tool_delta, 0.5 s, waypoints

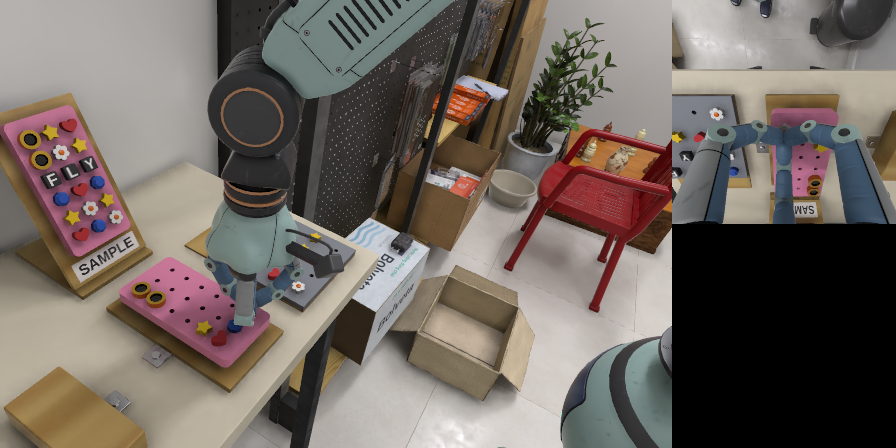R -39 415 371, 0 100 -1, -87 0 -50, 2, tips 0 -9 132, 8 4 131, -7 4 132. Base. Camera 464, 9 60 79, 99 -15 0

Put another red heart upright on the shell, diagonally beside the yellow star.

R478475490500500500521t500490501i509506502m490505501 B500500500
